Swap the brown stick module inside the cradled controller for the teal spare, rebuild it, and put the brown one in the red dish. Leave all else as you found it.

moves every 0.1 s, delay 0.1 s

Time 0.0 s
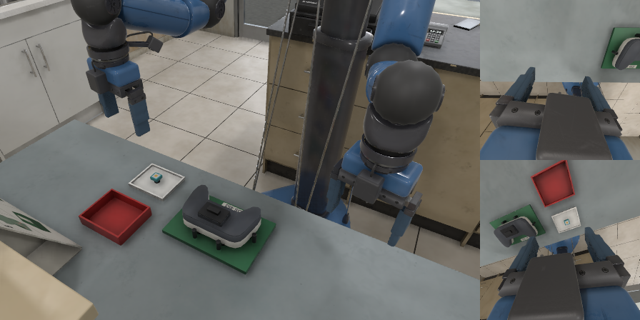C540 R443597398500600500424500565094e479560466 L549608341500600500424500565094e576575412

hold
B502497504
B508490513
B516481525
L497500500 B523474535
B526470540
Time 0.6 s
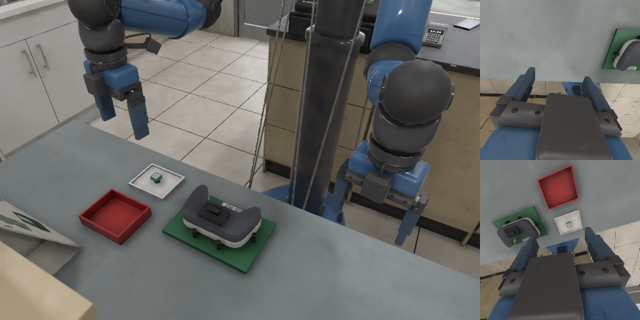C540 R442597390499600500420500560094e473560460 L552608341499600500420500560094e573575413

R495502499 B526469539
B522473534
B517481527
B509490516
hold
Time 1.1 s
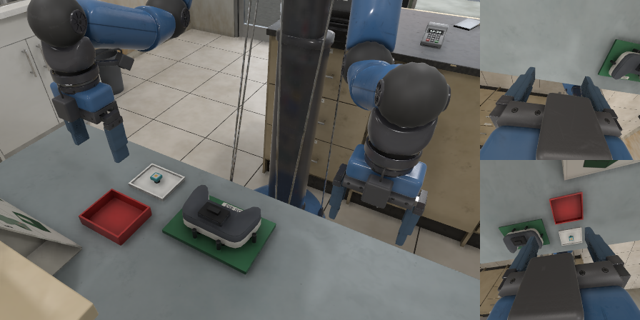C540 R436598376501600500414500551094e462560450 L551608340501600500414501551094e566575414

hold
hold
hold
hold
hold
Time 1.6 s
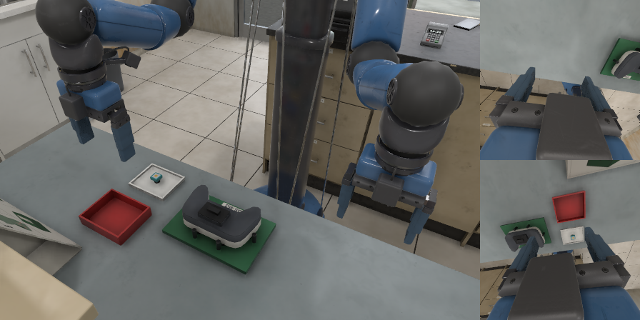C540 R439597377500600500414500550094e462560450 L553608340500600500414500550094e567575415

hold
hold
hold
R505502500497496499460
R508506499494491498460
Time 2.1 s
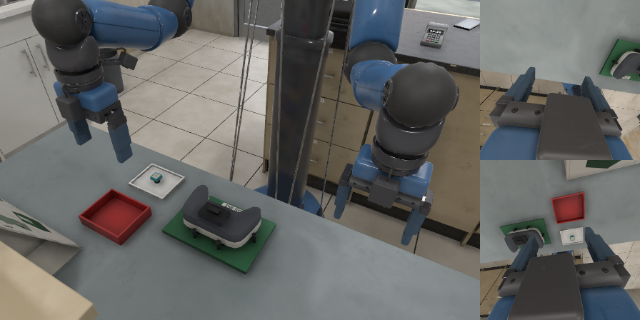C540 R438597376500600499413500550094e461560450 L553608340500600500414500550094e566575414

R510510499491488498460
R512511499490486497500
R514511499490486497500
R515511499490486497460
R515511499489485497474
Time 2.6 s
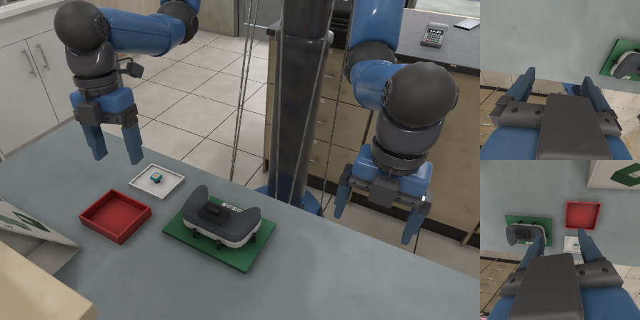C540 R445604375508598482404512523054e464568459 L552608340500600500414500550094e566575415

R514510499489485497500
R514510499489485497500
R514510499490485497500
R514511499490486497500
R514511499490486497500
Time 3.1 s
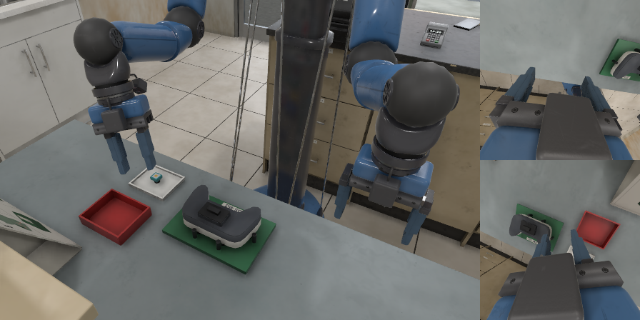C540 R453609374519593468402518495042e466573466 L553608340500600500414500550094e566575415

R515510500489485497500
R515510500489485497500 L499500501500500500460
R515510500490486497500 L495501503500500500460
R515510500490486497500 L489502505500500500460
R514509500489485497500 L478505509
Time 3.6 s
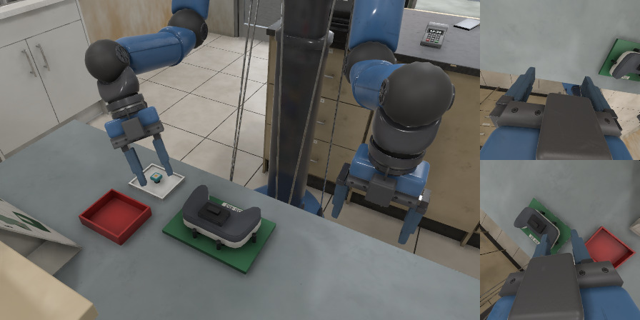C540 R461615374534584457408519465042e468576473 L551608341500600500414500550094e566575415

R514510501490485497500 L468508514500500500460
R514510501490486497500 L460510518500500500468
R515509501489486496500 L456510520
R515509501489485496500 L454511521
R515510501490485497500 L455511520
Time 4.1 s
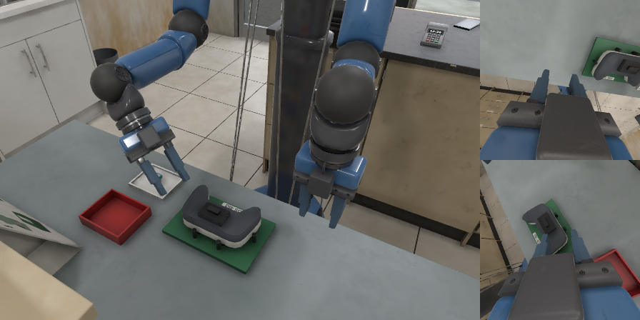C540 R470621374553571453425513435042e468577476 L529614351500600500414501550042e559577422

R515510501490485498500 L455511520
R515509501489485497500 L455512519
R514510502490486497500 L454512520
R513512502491487498500 L455511520
R509511502493491498500 L457510519
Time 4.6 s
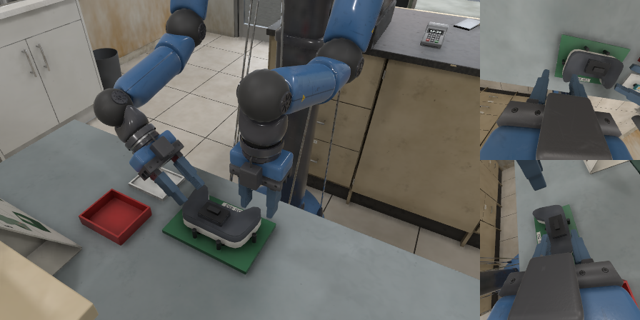C540 R478627375568559458446502416042e466576472 L504620362501600500413501550042e551577425

R504509501497495499500 L459509518
R501505501 L466508515
R501501500 L474508511
L485508507
L494507503
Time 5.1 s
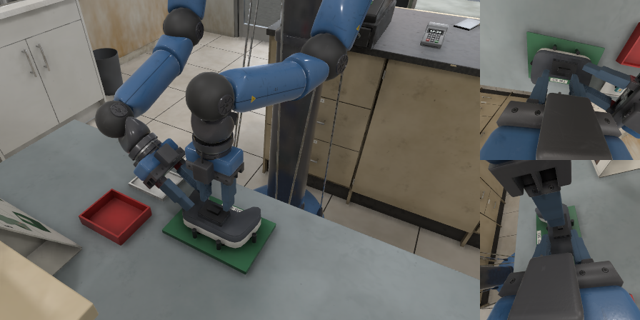C540 R479629375571558459450500413042e465575471 L488625369501600500413501550042e545575425

L499504501
hold
hold
hold
hold
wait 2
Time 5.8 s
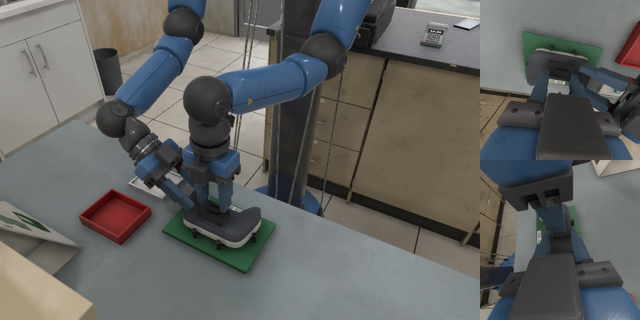C540 R479629375571558459450500413042e466575471 L487627370500600500414500550042e544575426

R505502497 L498506499
R509504494 L497512499
R510506493499500500500 L498513499
R508508495 L500511500
R505508497
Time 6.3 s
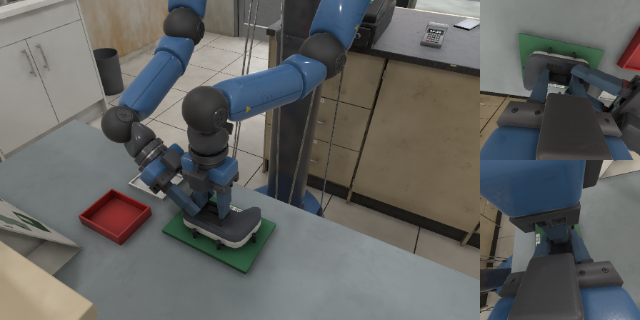C540 R483632372571557459450500413042e466574468 L486632369500600500414500550042e544574425

R501506499 L500501501
R500503500
L500500500
hold
L500500499500500500460
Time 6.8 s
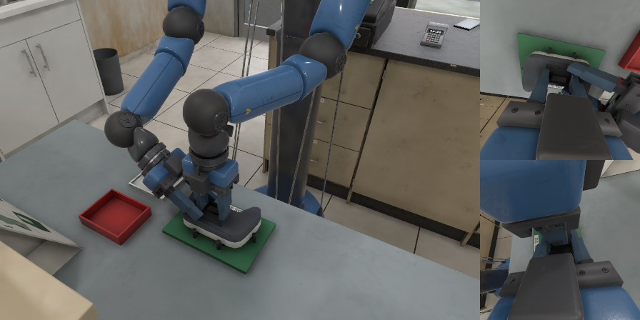C540 R483633372571557459450499413042e466573467 L487632370500600500414500550042e544574426

L500500500500500500460
L500500500500500500460
hold
L500499500500500500466
hold
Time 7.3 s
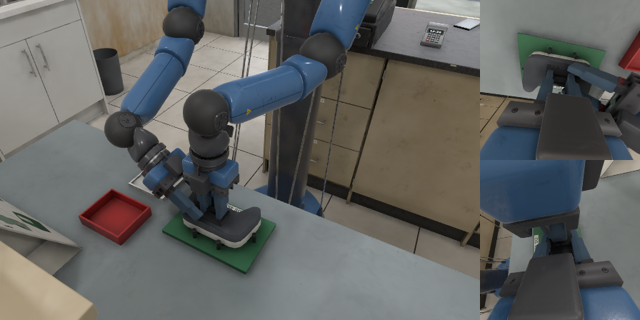C540 R483633372571557459450500413042e466573467 L487632370500600500414500550027e544574426

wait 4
L499499500
L499498500
hold
hold
R499505502
R500507502
R500509502 L499496500
R500511502 L499494500
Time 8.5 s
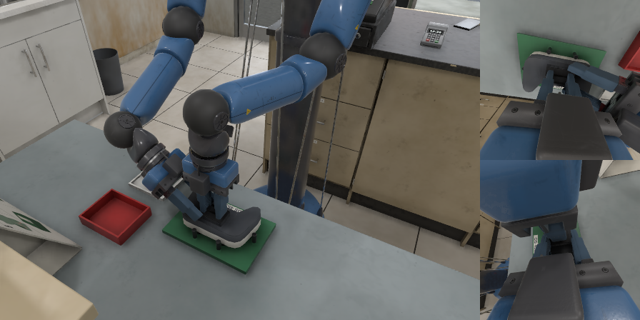C540 R483633371571557458450499413042e466573467 L487632370500600500414500550027e544574426

L499492499
L499491499
R501511503 L500498500
hold
hold
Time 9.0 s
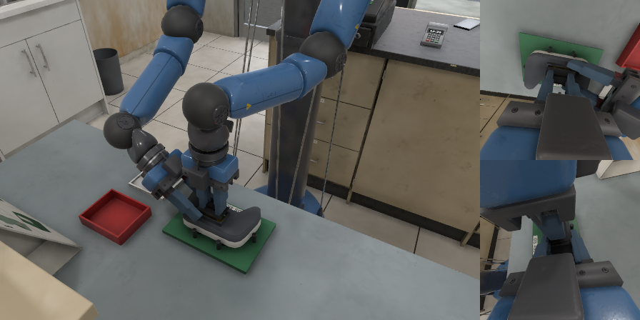C540 R483633371572556458450499414042e465572466 L486630370500600499414500550027e544574425

R501507503 L500495499
R501504503 L501490498501501500500
R501501503 L507488493501504500500
R501498503 L515489488500507500500
L524494480500512500500
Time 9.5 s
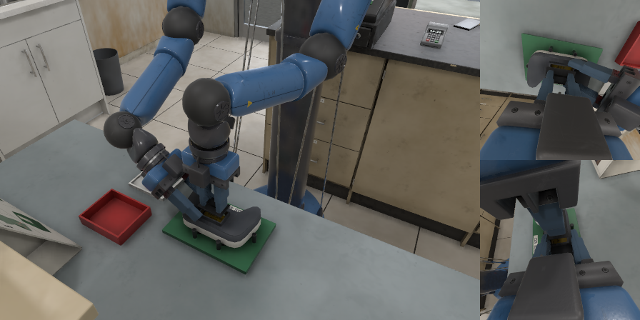C540 R483633372571557459450500414042e466573468 L488626368500600500416500554027e545574424

R500497501 L532499475500516500500
R501495500 L535501471499517500500
R501492499501500501500 L536502470499518500500
R505492497503500506500 L536502470500518500500
R509493495505500510460 L535502472500518499500
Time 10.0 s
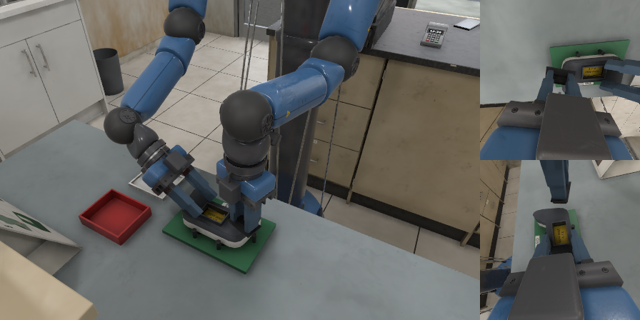C540 R483631372570558459450500413042e467574468 L504625354499600500433500575027e550574420

R512496494507500512460 L534504473499518499500
R512498494508500513460 L532507474499516500500
R509499495506500510500 L526517478500513500500
R505499497503501507462 L520529483500511500500
R502500499 L512536489499507500500
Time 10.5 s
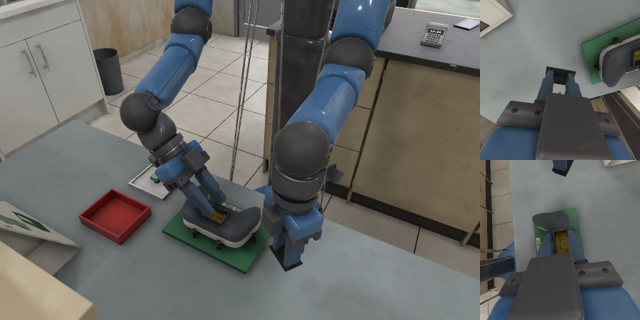C540 R489629368556576467450500414017e472573465 L522632339500600501461499592027e555571411

R500500500501500501500 L506536495499503500500
L502529499
L501521500499501500500
L500514500
L500509500500500500515
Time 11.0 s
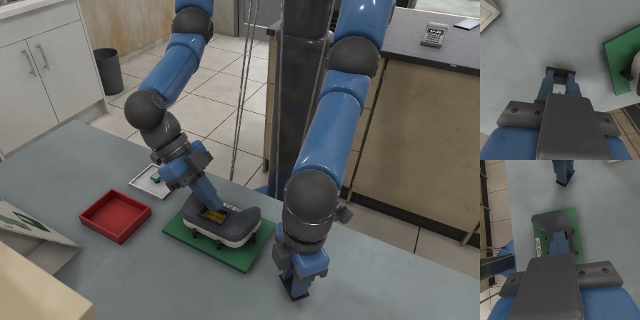C540 R489629368554578468449500414000e472573465 L525647336500600500466500594027e555570409

hold
hold
hold
L500500501
hold
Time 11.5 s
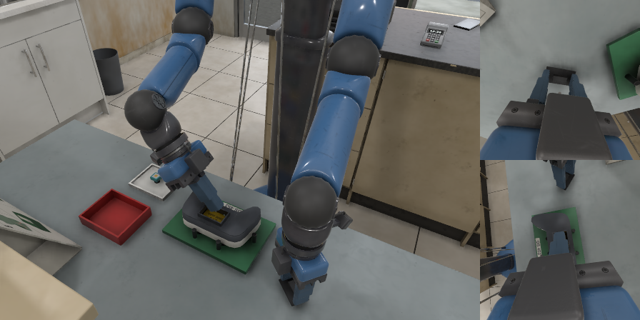C540 R489629368554578468449500414000e472573465 L525649336500600500466500594042e554569408

hold
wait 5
L500494500
L500487500
L500476501
L500468501
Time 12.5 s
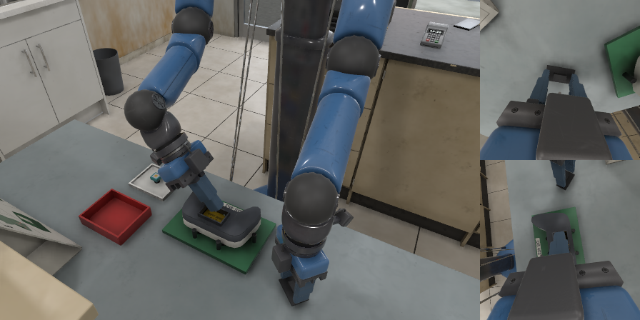C540 R489629368554578468449500414000e472573465 L525647336500600500466500594042e555570409

L498466502500502501500
L494470505500504502500
L487479512501508505500
L480487517501513507538
L477493519501515509500
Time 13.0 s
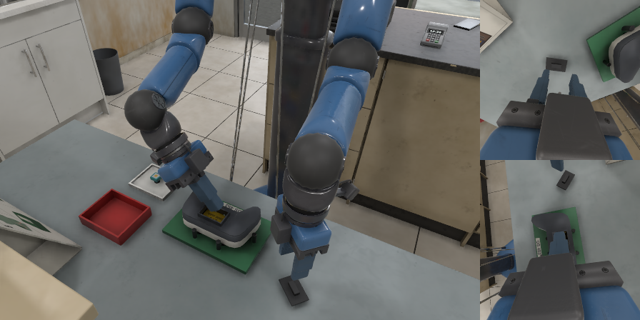C540 R489629368554578468449500414000e472573465 L522631339495600500472499596042e556572413

L477496520501515509500
L476498520501515509500
L476499520501515509500
L477499520501515509500
L477499520501516509500
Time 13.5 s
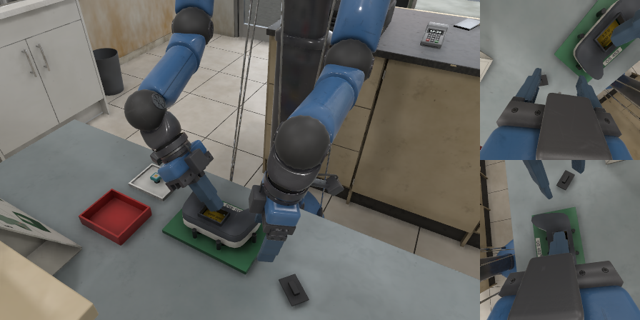C540 R489629368554578468449500414000e472573465 L509629350480598505501495600079e556575419

L477499520500516509500
L477498520500515509500
L477498521501515510500
L477499521501515509500
L478499520501514509500
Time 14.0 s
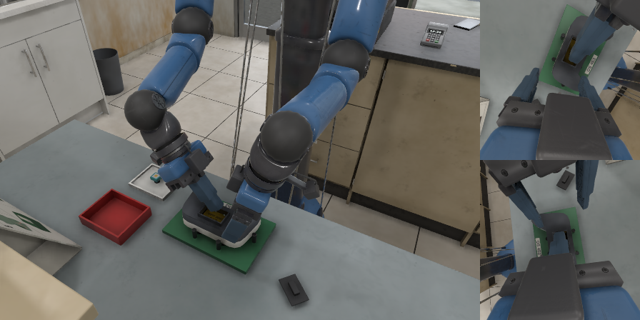C540 R489629368554578468449500414000e472573465 L496628363465592516534497594080e555577423

L481499518501513508500
L487502512501509505500
L493504506500505503500
hold
L500501501
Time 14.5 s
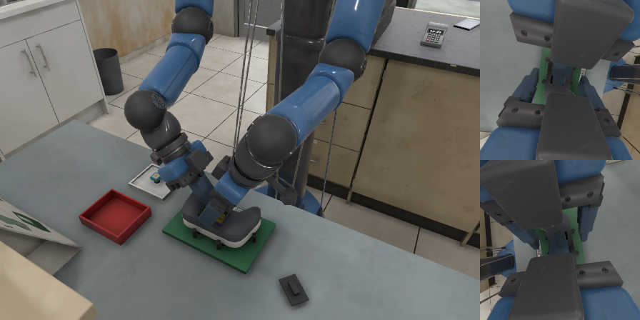C540 R489629368554578468449500414000e472573465 L488629369459588523550500586080e554577424

hold
hold
hold
R501505501 L500505501
R501511501 L501510501
R501514501500499500500 L501516501
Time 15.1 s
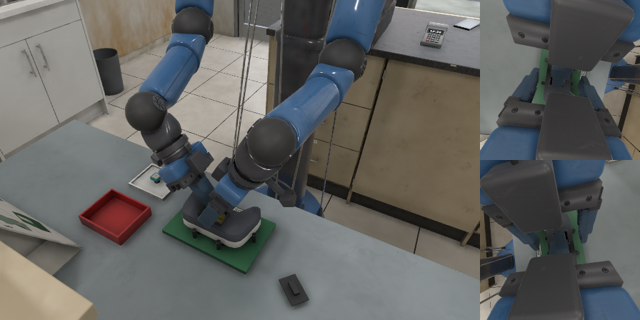C540 R489630368554578468449500414000e472573465 L488631370459588523550500586080e554577424

R500513500 L500519500
R500510500 L500515500
R500506500 L500509500
R500503500
hold
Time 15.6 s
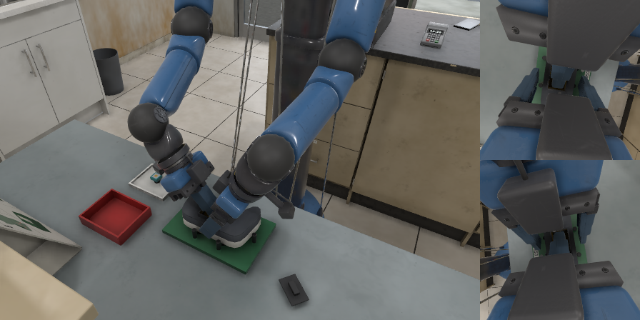C540 R489635368554578468450500413000e472572464 L488638370459588523550500586080e554577424

L500500500
L500501499501500500460
L500500499501500500460
L500500500500500500460
L500500500500500500460
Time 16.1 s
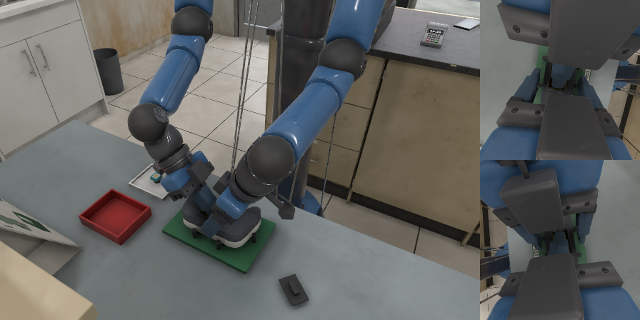C540 R489635368555578468450500413000e472572463 L488638370459588524550500587062e554577423

L500500500500500500460
L500500500500500500490
L500500500500500500490
L500500500500500500490
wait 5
R500506501
R500510501
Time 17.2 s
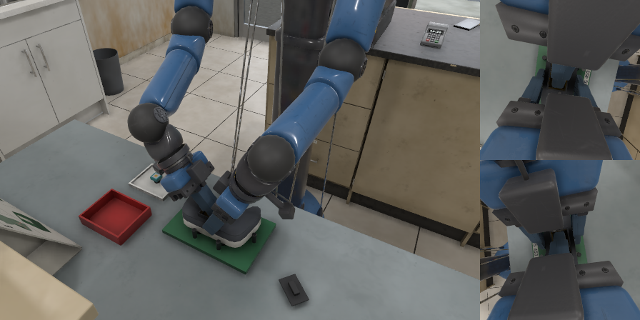C540 R489635368555578468450500413000e472572463 L488638370459588524550500587059e554577423

R500513501 L500498500
R500516501 L500495500
L500492500
L500493500
L499495498
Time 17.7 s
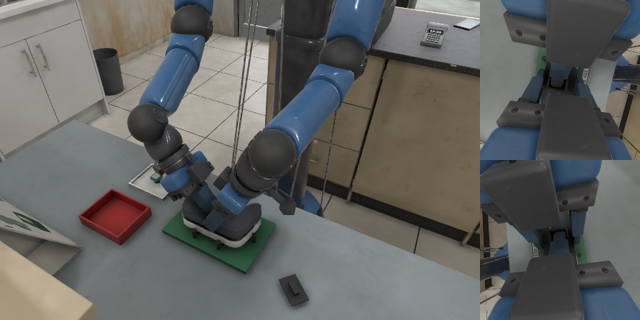C540 R489635368555577467450499413000e471571463 L489636370459588523549501587059e554577424

L499495498
hold
hold
R500510501
R500504501
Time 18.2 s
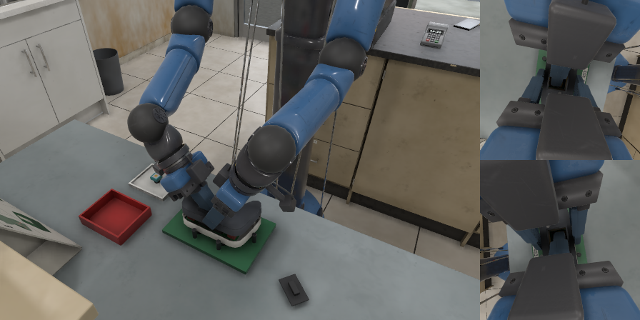C540 R489635368555577467450499413000e471572463 L489634370459588523550501587059e554577424

R499498501
R497490502 L500499499
R493479504 L500493500
R490473508500501500500 L502488501
R490474510499503499500 L509487496500497500500
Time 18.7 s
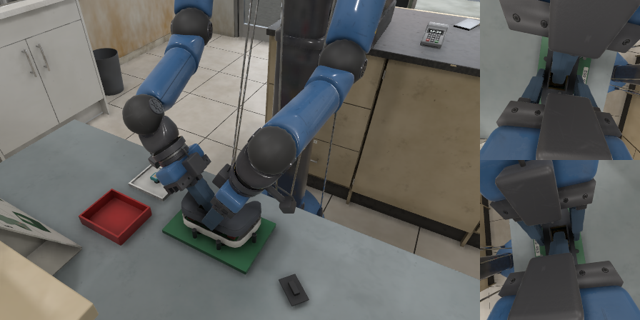C540 R486628370554578468450500414000e471574467 L489632369459588524550500587059e555577424

R492479509497505498500 L518489490500494500500
R495488508496510497500 L531495481500491500500
R499495507494514495500 L540500476500488500500
R503500507493515495500 L545502474500487500500
R504502508492515495500 L546501474500486500500
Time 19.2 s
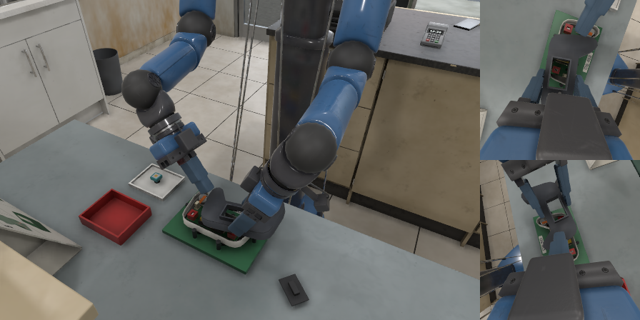C540 R484622374552572453435497424000e473578477 L503629361456588517536500593059e560578424

R504503508492516494500 L546501475500486499500
R503504508493516494500 L546501474500486499500
R503504507493516495500 L546501473500486500500
R503505507492516495500 L547502473500486500500
R503505507492515495500 L547501473500486500500
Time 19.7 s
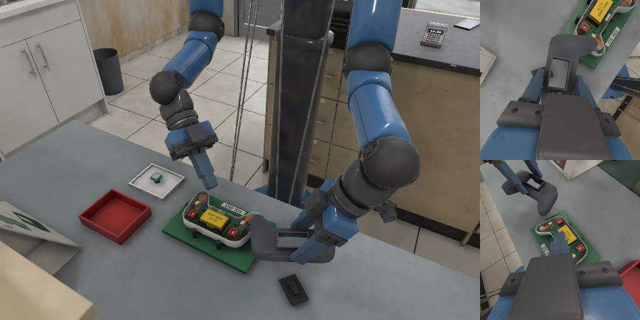C540 R486624378538557428414495450000e479584499 L531630344452588504507500600059e569578421

R503505508493515495500 L546501473500486499500
R503506508493516495500 L546501473499486499500
R503509508492516495500 L545502474499486500500
R502514508493514495500 L540508477500488500500
R501517506494511496500 L534515481500490499500
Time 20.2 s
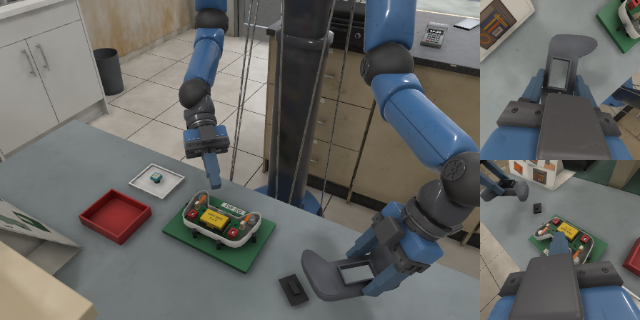C540 R488628382522545413403498474000e480584510 L553631331453588492484500599059e575576416

R500516504497507498500 L524525487500493499500
R500511501499503499500 L514532492500496500500
R500506500 L506529496500498500500
L502522499
L500514500
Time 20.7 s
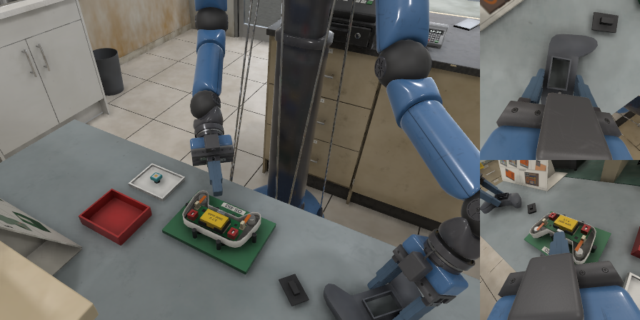C540 R488634383515541410401500483000e480584512 L563645325454588489475499597059e580572409

L500508501500500499521
L500504501
L500502500500500499500
hold
hold
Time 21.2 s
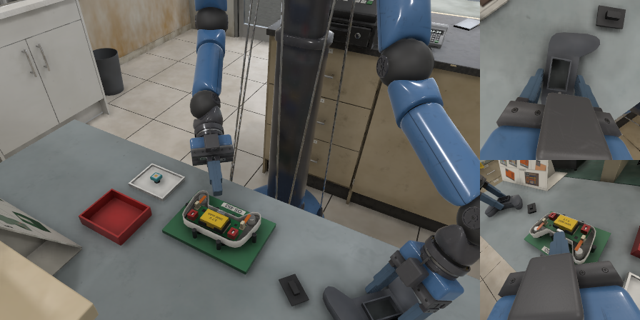C540 R488634384515541410401500483000e480584512 L563649325454588488475500597078e580571407

hold
hold
hold
L500494501
L500486501
L500476500
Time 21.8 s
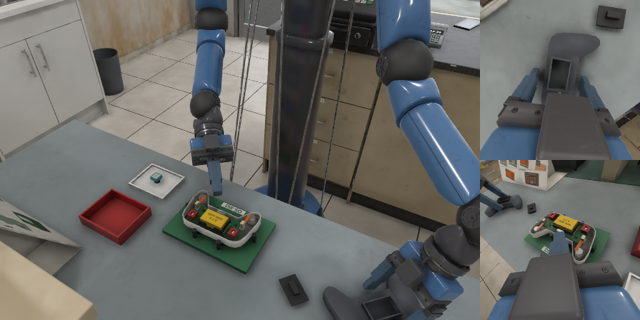C540 R488634384515541410401500483000e480584512 L563647325454588488475500597080e579572408

L499470501500499500500
L492471505501498499500
L484478510502496498487
L472486516503492496500
L462493523505489495500
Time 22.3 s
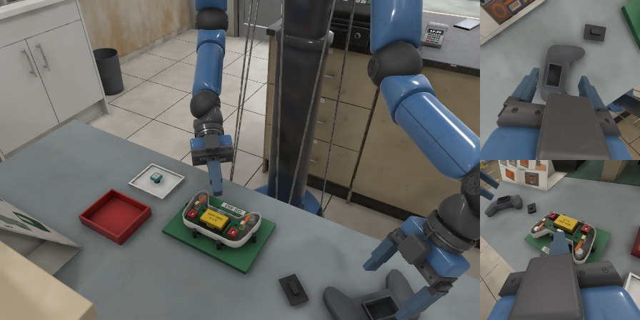C540 R488634384515541410401500483000e480584512 L559634327456589488471499596080e577575414

L458498526505488494500
L457499527505487494500
L457500527505487494500
L457500527506487494500
L457500527506487494500
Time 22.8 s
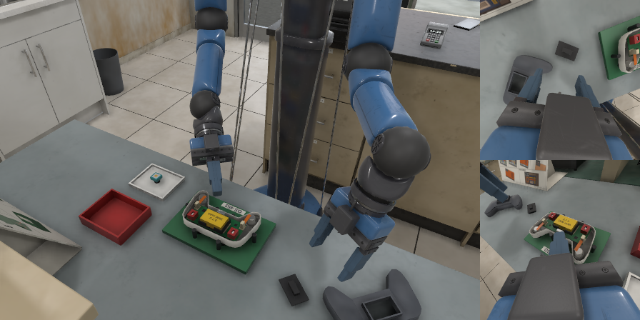C540 R488634384515541410401500483000e480584512 L535632343472595487447496585067e567581429

L457500527505488494500
L457500527505488494500
L456499527506487494500
L456499527506487494500
L457500527505487494500
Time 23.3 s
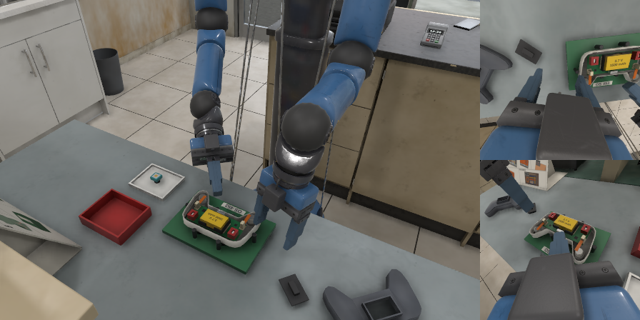C540 R488634384515541410401500483000e480584512 L511632358487599492428496569067e559580431

L459500527505488494500
L462499524505489495500
L468500520505490496500
L476502516504492497500
L486505510502496498500
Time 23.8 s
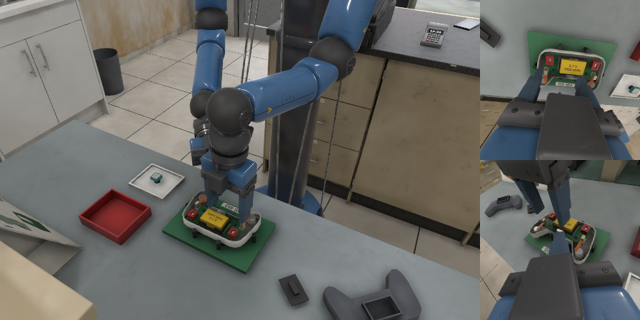C540 R488634384515541410401500483000e480584512 L493632371498600498416499554067e549577429

L494506504
L499504501
L500501500
hold
hold
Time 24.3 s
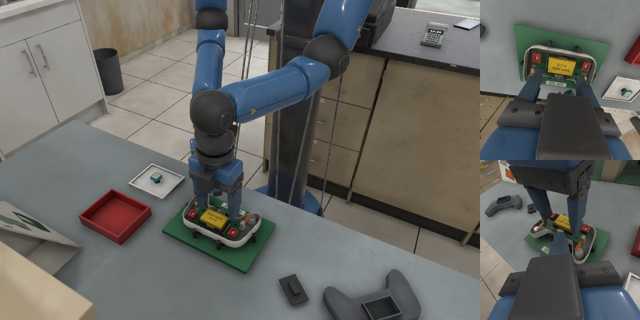C540 R488634384515541410401500483000e480584512 L489634373500600500414500551067e547576429

hold
R501501494 L500507500500499500500
R502503489 L500513500
R503506487 L500514500
R502508489 L500512500
R501507494
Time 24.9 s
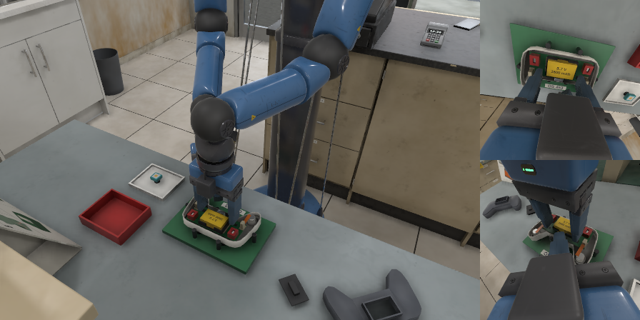C540 R489636379515541410401500483000e480584506 L489640373500600500413500550067e546576429

R500506499
hold
hold
L500500500
L500501500500500500460
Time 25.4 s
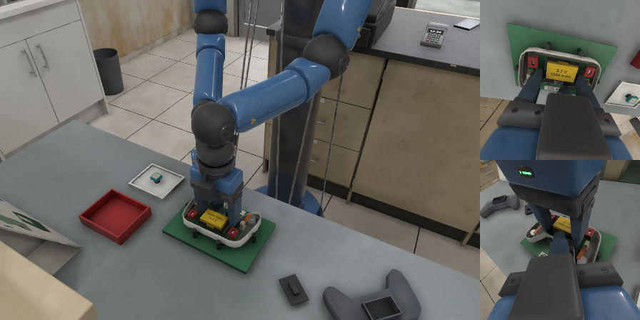C540 R489638378515540410401500483000e480584505 L489640373500600500413500550067e547576429

L500500500500500500460
L500500500500500500460
hold
L500499500500500500460
L500499500500500500490
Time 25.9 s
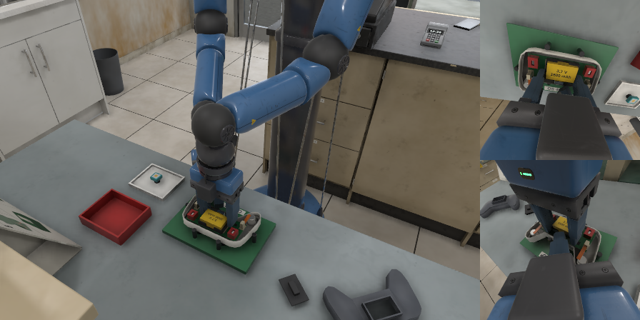C540 R489638378515540410401500483000e480584505 L489641373500600500413500550057e547576429

L500499500500500500490
L500499500500500500490
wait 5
R500505500
R500509500
R500512501 L500497500
R500514501 L500495500
